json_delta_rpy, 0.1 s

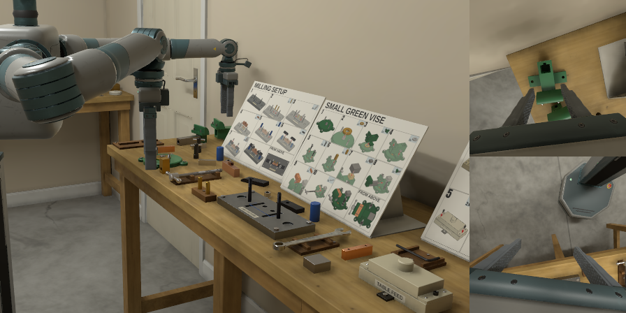R 375 -369 189, 0 0 -100, 0 100 0, 128. L 712 587 114, 0 0 -100, 17 -99 0, 64. Base. Camera 343 -1667 535, 17 95 -26, 98 -17 2

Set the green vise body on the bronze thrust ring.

{"left": {"position": {"x": 0.3, "y": -0.2, "z": -0.2}}}
